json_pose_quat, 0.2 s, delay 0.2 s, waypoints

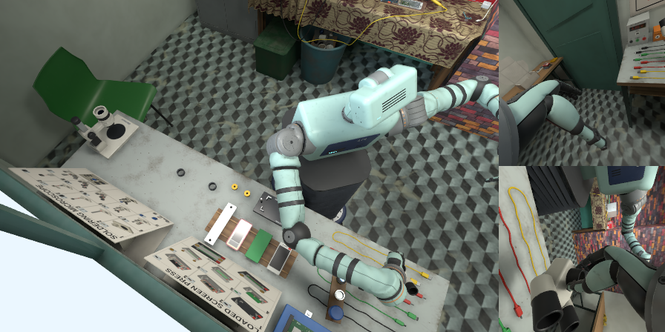R 555 23 191, 28 46 -85, -87 50 -2, 25, tips 15 22 107, 18 61 107, 2 59 109. L 405 439 227, 5 -31 -95, -99 -10 -2, 81, tips 13 10 103, 18 -89 104, 3 -90 105. Base. Camera 586 -414 1159, -46 5 -89, 22 97 -5
{"right": {"position": [0.555, 0.023, 0.191], "rotation": [0.244, -0.484, 0.830, 0.132], "gripper": 0.025, "thumb": [0.015, 0.022, 0.107], "index": [0.018, 0.061, 0.107], "middle": [0.002, 0.059, 0.109]}, "left": {"position": [0.405, 0.439, 0.227], "rotation": [0.100, 0.730, -0.664, 0.127], "gripper": 0.081, "thumb": [0.013, 0.010, 0.103], "index": [0.018, -0.089, 0.104], "middle": [0.003, -0.090, 0.105]}, "base": [0.000, 0.000, 0.000]}

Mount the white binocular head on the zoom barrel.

{"right": {"position": [0.553, 0.019, 0.193], "rotation": [0.245, -0.486, 0.829, 0.131], "gripper": 0.010, "thumb": [0.014, 0.053, 0.097], "index": [0.018, 0.045, 0.104], "middle": [0.003, 0.046, 0.104]}, "left": {"position": [0.404, 0.435, 0.229], "rotation": [0.096, 0.729, -0.666, 0.126]}, "base": [-0.021, -0.023, -0.170]}
